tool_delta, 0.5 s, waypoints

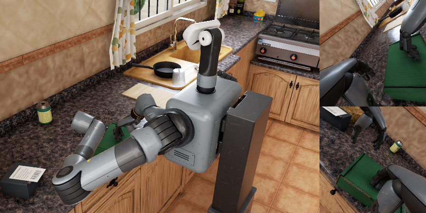R -123 885 1224, 6 100 -3, -93 7 36, 52, tips 17 13 123, 27 82 125, 6 81 124, -16 81 121. L -288 863 1173, -4 99 12, 25 12 -96, 70, tips 17 -4 124, 28 -90 125, 6 -91 125, -17 -91 121. Base. Camera 1866, 2 50 87, 100 -4 0

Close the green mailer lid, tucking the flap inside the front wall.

R507530501501500510499t500500500i499498500m500500500r500500500 L450549472509490460470t500484500i498517500m500518500r502519500 B500500500
